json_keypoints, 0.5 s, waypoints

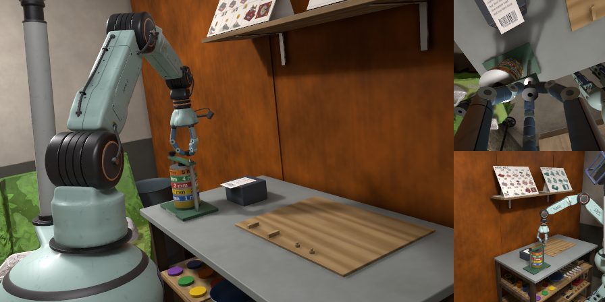R 399 422 233, 0 0 -100, -81 -59 0, 22, tips 0 -18 145, 17 10 145, -16 9 145. Base. Camera -178 -878 498, 48 86 -19, 85 -50 -12
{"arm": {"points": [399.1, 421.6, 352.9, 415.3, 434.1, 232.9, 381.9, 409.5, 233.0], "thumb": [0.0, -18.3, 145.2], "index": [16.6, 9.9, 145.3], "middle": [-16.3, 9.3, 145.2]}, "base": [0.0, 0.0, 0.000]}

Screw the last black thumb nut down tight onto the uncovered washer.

{"arm": {"points": [400.2, 421.6, 336.9, 410.5, 429.8, 216.9, 388.8, 413.8, 217.0], "thumb": [0.0, -10.7, 141.7], "index": [6.3, 4.2, 140.1], "middle": [-5.8, 4.3, 140.2]}, "base": [-0.3, 0.1, 0.000]}
